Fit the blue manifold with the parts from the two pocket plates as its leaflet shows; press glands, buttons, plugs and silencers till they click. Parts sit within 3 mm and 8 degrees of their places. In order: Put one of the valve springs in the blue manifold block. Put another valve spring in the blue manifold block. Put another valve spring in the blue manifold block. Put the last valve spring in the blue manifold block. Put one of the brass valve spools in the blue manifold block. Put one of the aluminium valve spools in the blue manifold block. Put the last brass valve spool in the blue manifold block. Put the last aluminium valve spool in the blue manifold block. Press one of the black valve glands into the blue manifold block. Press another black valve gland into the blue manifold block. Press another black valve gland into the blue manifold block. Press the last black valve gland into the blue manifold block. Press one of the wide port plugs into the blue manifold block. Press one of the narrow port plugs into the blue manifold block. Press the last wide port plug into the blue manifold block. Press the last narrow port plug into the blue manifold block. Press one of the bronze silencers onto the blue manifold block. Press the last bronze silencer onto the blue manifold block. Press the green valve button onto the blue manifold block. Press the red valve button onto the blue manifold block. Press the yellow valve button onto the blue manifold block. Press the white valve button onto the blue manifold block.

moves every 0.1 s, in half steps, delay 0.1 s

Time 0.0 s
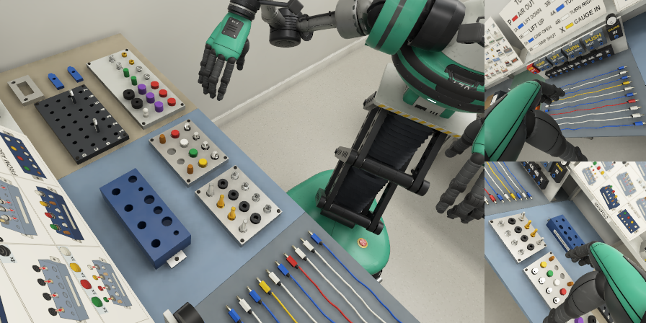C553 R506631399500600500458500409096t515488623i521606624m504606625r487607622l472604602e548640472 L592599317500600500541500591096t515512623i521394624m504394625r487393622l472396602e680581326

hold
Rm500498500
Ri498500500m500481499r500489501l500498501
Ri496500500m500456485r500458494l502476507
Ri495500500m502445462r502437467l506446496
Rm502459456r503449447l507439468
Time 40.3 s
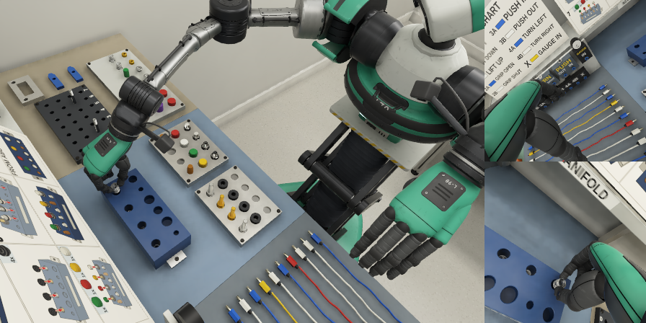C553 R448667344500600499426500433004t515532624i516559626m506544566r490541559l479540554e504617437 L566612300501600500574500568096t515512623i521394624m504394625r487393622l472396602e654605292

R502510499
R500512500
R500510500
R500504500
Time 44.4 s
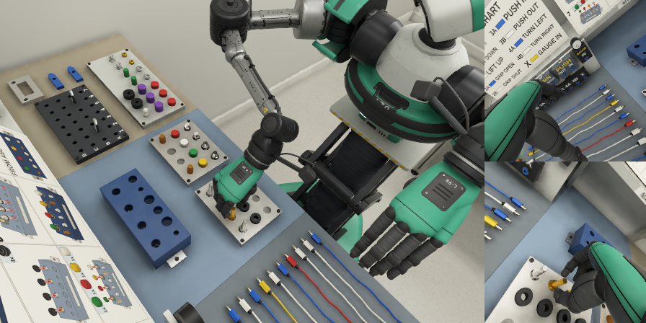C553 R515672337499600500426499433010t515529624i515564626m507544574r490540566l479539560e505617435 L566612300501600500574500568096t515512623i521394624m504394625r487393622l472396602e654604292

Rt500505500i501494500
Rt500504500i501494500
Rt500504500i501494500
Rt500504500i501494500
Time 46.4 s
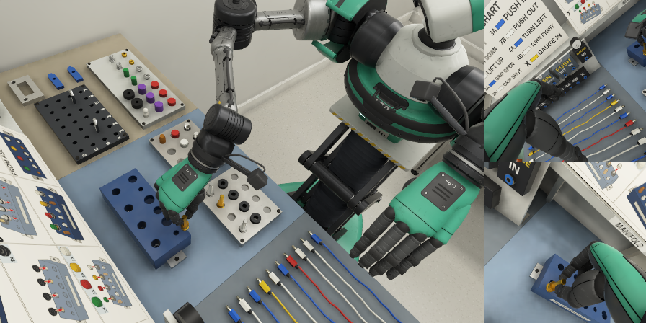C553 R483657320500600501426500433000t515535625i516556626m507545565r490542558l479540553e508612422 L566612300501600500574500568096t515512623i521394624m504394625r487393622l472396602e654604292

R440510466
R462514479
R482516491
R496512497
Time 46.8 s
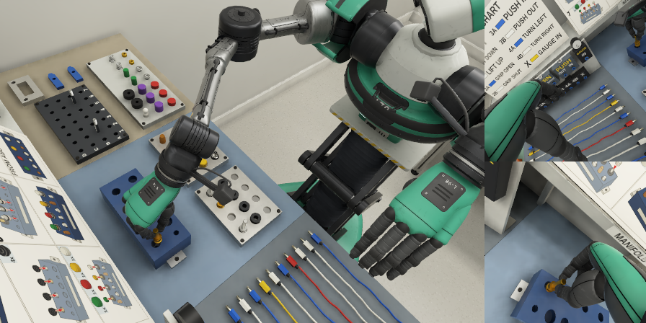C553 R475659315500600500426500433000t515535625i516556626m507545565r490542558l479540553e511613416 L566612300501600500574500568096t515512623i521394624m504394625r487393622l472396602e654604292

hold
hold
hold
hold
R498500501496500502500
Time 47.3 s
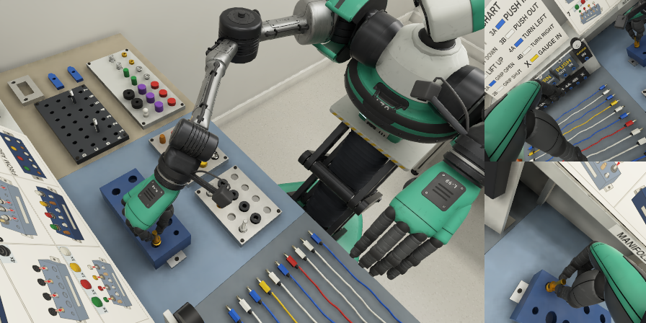C553 R475660315499600500426500433000t515535625i516556626m507545565r490542558l479540553e511614416 L566612300501600500574500568096t515512623i521394624m504394625r487393622l472396602e654604292

R496502502495500503500
R498506501
R500508500
R500510500
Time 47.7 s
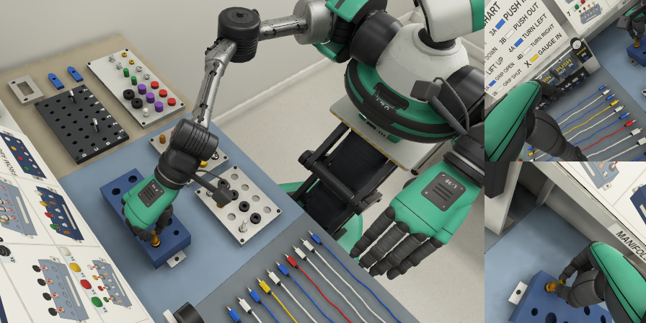C553 R474661315498600498426497433000t515535625i516556626m507545565r490542558l479540553e510614417 L566612300501600500574500568096t515512623i521394624m504394625r487393622l472396602e654604292

R500510500
R501510502
R501510502
R500512500
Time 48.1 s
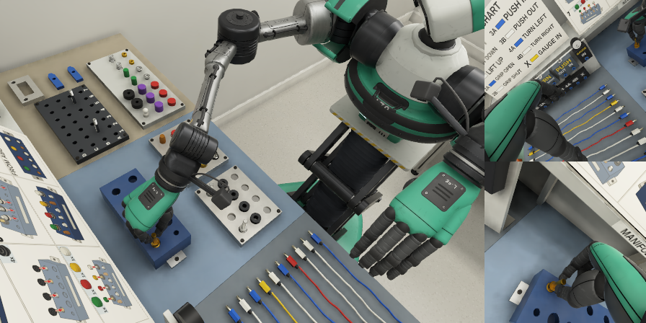C553 R474663315498600498426497433000t515535625i516556626m507545565r490542558l479540553e510616417 L566612300501600500574500568096t515512623i521394624m504394625r487393622l472396602e654604292

R500512500
R502510499
R500508500
R500510500
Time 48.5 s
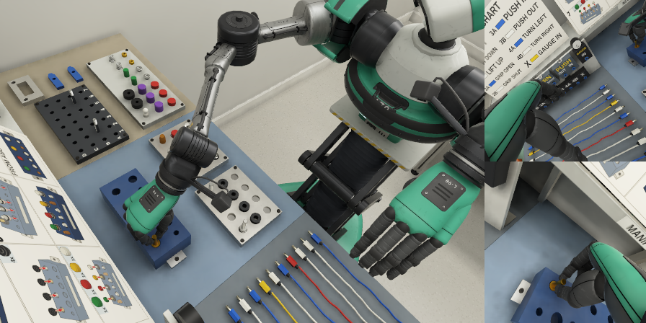C553 R474666315498600498426497433000t515535625i516556626m507545565r490542558l479540553e510617417 L566612300501600500574500568096t515512623i521394624m504394625r487393622l472396602e654604292

R501510502
hold
hold
R500500500
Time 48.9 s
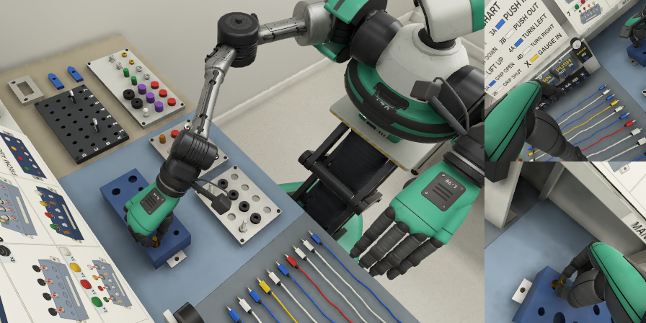C553 R474667315498600498426497433000t515535625i516556626m507545565r490542558l479540553e510617417 L566612300501600500574500568096t515512623i521394624m504394625r487393622l472396602e654604292

hold
Rt500505498i501494498
Rt500502499i500498499
Rt500499500i500501500
Rt500499500i500502500
Rt500498500i500502500
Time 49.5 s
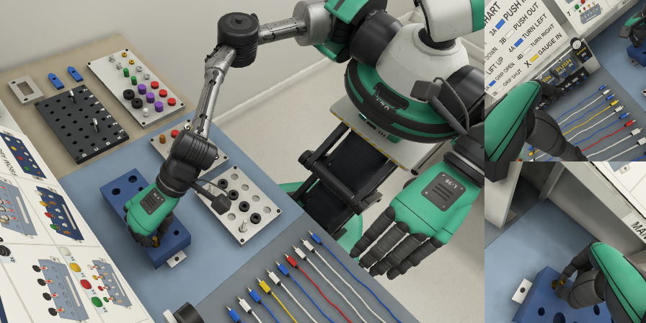C553 R474667315498600498426497433003t515533625i516557626m507545565r490542558l479540553e510617417 L566612300501600500574500568096t515512623i521394624m504394625r487393622l472396602e654604292

Rt500498500i499502500
Rt500495500i499507500m500500501r500500501l500500501
Rm500501503r500500502l500499503
Rt500498500m500499506l500499504
Rm500499506r500500502l500499504
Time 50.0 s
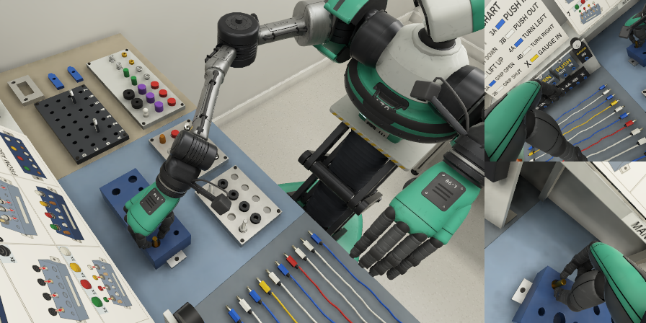C553 R474667315498600498426497433010t515529625i515563626m507545567r490541560l478540555e510617417 L566612300501600500574500568096t515512623i521394624m504394625r487393622l472396602e654604292

Ri500500499m500500503r500500502l501499502
Rm499500502l501500502
R500496500m499500502r500500502
R501482502r500500502
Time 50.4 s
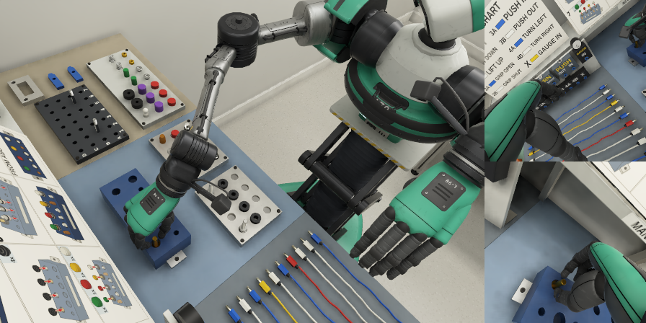C553 R474667315498600498426497433010t515529625i515564625m506544572r490541562l479539559e510617417 L566612300501600500574500568096t515512623i521394624m504394625r487393622l472396602e654604292

R504466503r500500502l500500501
R519462506m500499501r500500502
R538468512e492480520
R567482521r500499501e488484529
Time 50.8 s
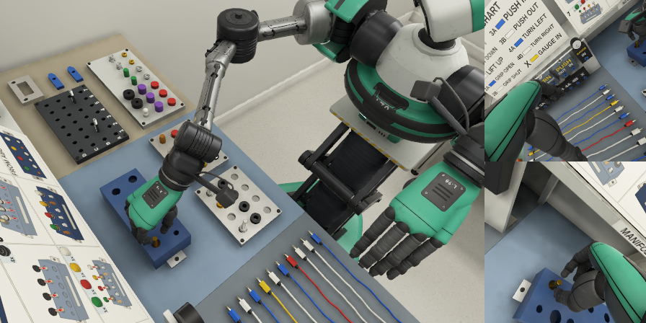C553 R478661316498600497426497433009t515529625i515564625m506543574r490541565l479539560e509614419 L566612300501600500574500568096t515512623i521394624m504394625r487393622l472396602e654604292

R592492529502500499500r500499501e487490536
R605500533504500498500e489496531
R608500534e493494522
R608502534504500498500e496496513
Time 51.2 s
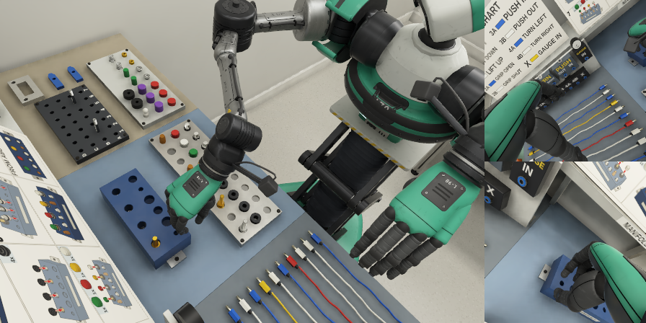C553 R498660322498600498426498433009t515529625i515564625m506543574r490540566l479539560e507613425 L566612300501600500574500568096t515512623i521394624m504394625r487393622l472396602e654604292

R608502534e497496508
R598514532504500498500
R583524525
R553542515
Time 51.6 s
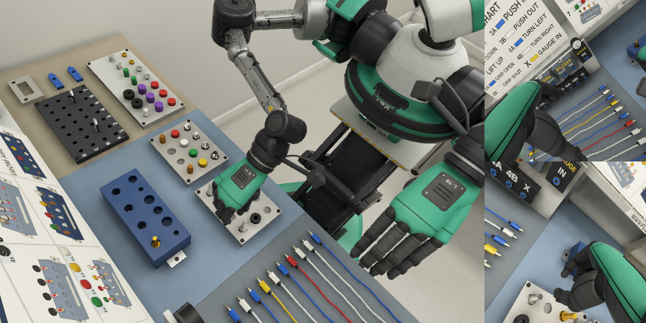C553 R518662328499600499426498433009t515529625i515564625m506543574r490540566l479539560e507613426 L566612300501600500574500568096t515512623i521394624m504394625r487393622l472396602e654604292

R524550508
R506542503
R503528501
R500514500
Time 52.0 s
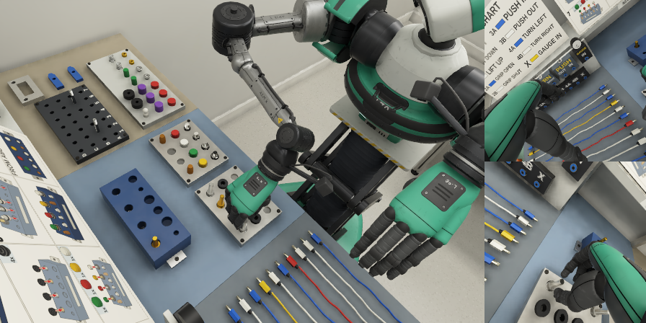C553 R521671329499600500426499433009t515529625i515564625m506543574r490540566l479539560e507617426 L566612300501600500574500568096t515512623i521394624m504394625r487393622l472396602e654604292

hold
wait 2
Rt500506500i500496500
R499498498
Rt500506500i500496500
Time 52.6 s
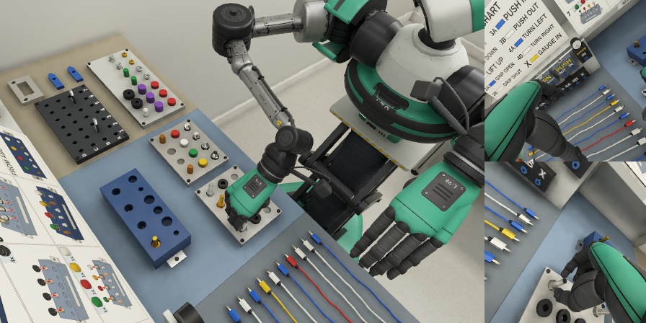C553 R521672329499600500426499433006t515532625i515562625m506543574r490540566l479539560e507618426 L566612300501600500574500568096t515512623i521394624m504394625r487393622l472396602e654604292

Rt500506500i500496500
Rt500505500i500496500
Rt500502500
Rt501504498i501496498m500500499l500500499
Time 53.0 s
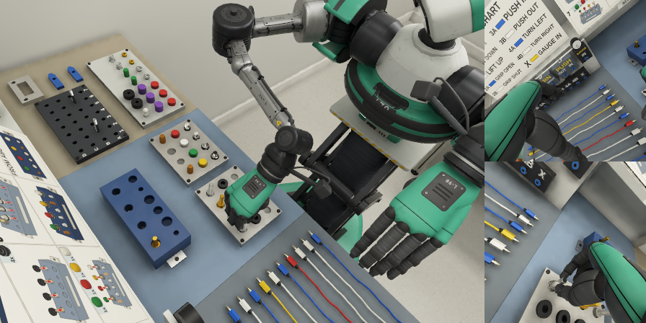C553 R521671329499600500426499433000t515537625i516559626m506543574r490540566l479539560e507618425 L566612300501600500574500568096t515512623i521394624m504394625r487393622l472396602e654604292

Rt501507497i501494497m500500497r500500497l501500497
Ri501495498
Rt501508498i501493499m500500497r500500497
Rm500500497r500500497l500500497
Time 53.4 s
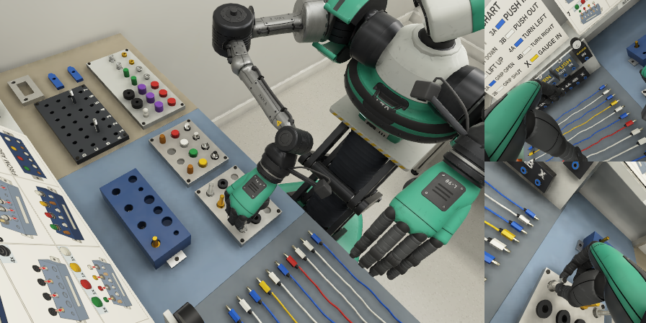C553 R521671329499600500426499433000t515538624i516558625m506543572r490540563l479539557e507618425 L566612300501600500574500568096t515512623i521394624m504394625r487393622l472396602e654604292

Rt500507498m500500497
Rm500500497r500500497
Rm500500497r500501498l500501498
hold
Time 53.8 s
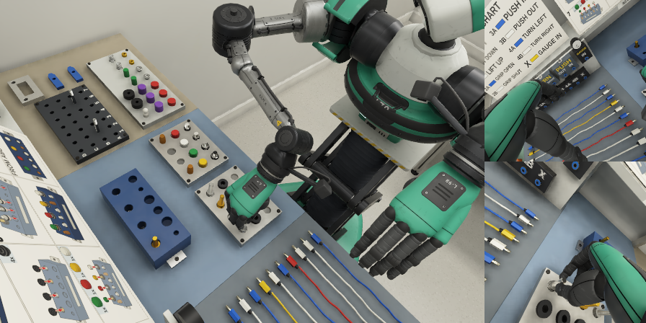C553 R521671329499600500426499433000t515538624i516558626m506544568r490540560l479539554e507618425 L566612300501600500574500568096t515512623i521394624m504394625r487393622l472396602e654604292

R500496500
R501490502m500501499r500501499l500501499
R498476501
R496456500e499474503
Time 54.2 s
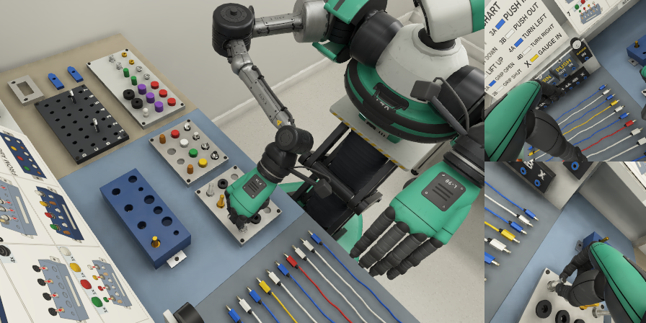C553 R521670329499600500426499433000t515537624i516558626m506544566r490541559l478540553e507617426 L566612300501600500574500568096t515512623i521394624m504394625r487393622l472396602e654604292

R477442499
R448438495
R418454493
R396472491
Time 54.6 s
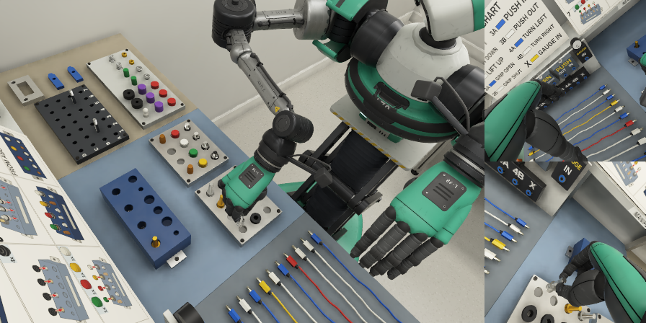C553 R514659329499600500426499433000t515538624i516558626m506545566r490542558l478541552e506612428 L566612300501600500574500568096t515512623i521394624m504394625r487393622l472396602e654604292

R387488491
R384496490500500500500e498498505
R384498490e500498500
R384498490e502500487
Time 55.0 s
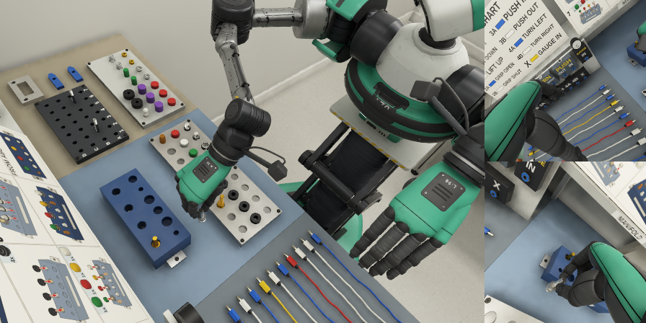C553 R490657327500600501426500433000t515538624i516558626m506545566r490542558l478541552e506612429 L566612300501600500574500568096t515512623i521394624m504394625r487393622l472396602e654604292

R392502491
R403504492
R428510492
R460518496
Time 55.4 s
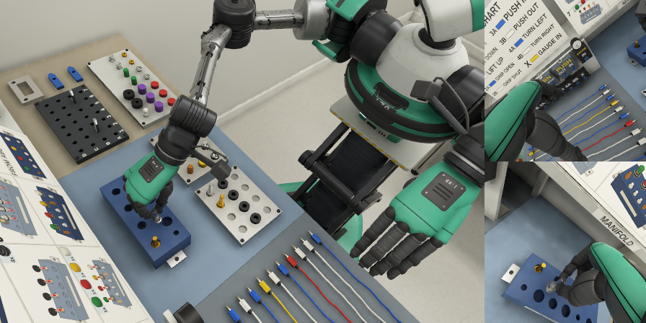C553 R469657325500600501426500433000t515538624i516558626m506545566r490542558l478541552e507613424 L566612300501600500574500568096t515512623i521394624m504394625r487393622l472396602e654604292

R487518498t502507498i501493497
R497510499
hold
hold
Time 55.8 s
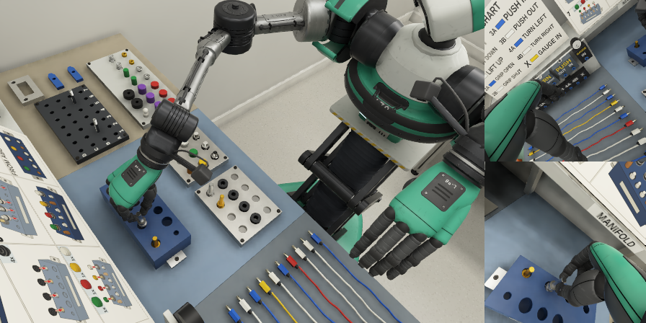C553 R466660325499600500426500433000t515537625i516558625m506545566r490542558l478541552e507614424 L566612300501600500574500568096t515512623i521394624m504394625r487393622l472396602e654604292

hold
R499500503496500502500
R500500504494500505500
R502502504492500506500
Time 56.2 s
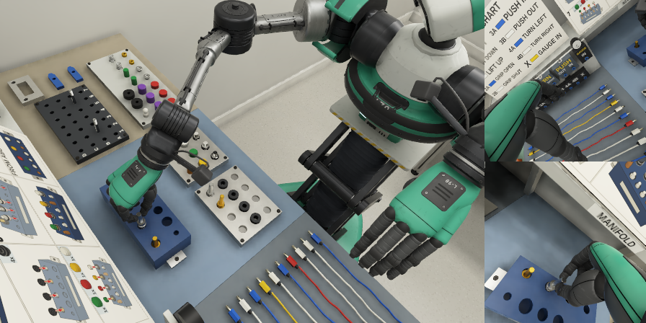C553 R465660325498600499426498433000t516537625i516558625m506545566r490542558l478541552e507614425 L566612300501600500574500568096t515512623i521394624m504394625r487393622l472396602e654604292

R503508501
R501512502
R500512500
R500510500
